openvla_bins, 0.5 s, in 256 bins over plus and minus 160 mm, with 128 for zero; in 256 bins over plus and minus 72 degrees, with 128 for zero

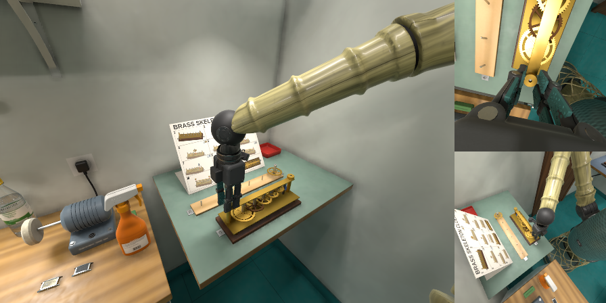R 4 149 535, 0 89 46, 52 40 -75, 24. Base. Camera 1350, 0 -89 -46

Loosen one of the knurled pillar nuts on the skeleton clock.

127 129 128 127 41 82 35 128 128 128
